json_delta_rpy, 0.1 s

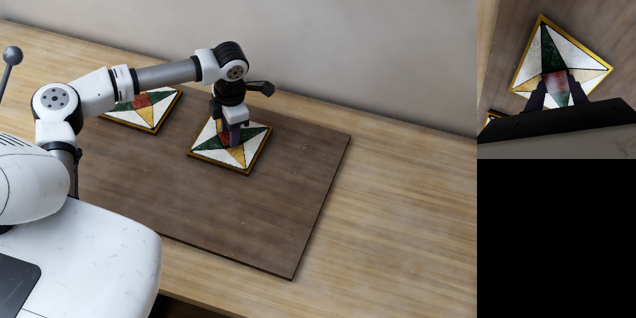R 804 -84 44, 0 0 -100, -75 -66 0, 43. Base. Camera -225 -464 1279, 60 21 -77, 34 -94 1

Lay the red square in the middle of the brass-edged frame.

{"arm": {"position": {"x": 0.0, "y": -0.1, "z": -0.6}, "grip": 0.53}}
